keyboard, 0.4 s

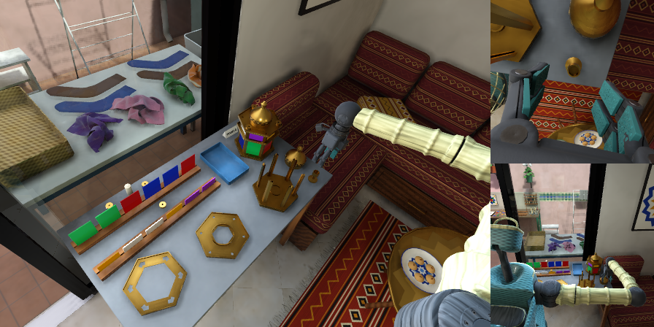R 433 787 712, 0 100 0, 77 0 64, 72. Base. Camera 948, 10 77 63, 99 -13 0

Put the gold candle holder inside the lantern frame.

> f50 w1 x24
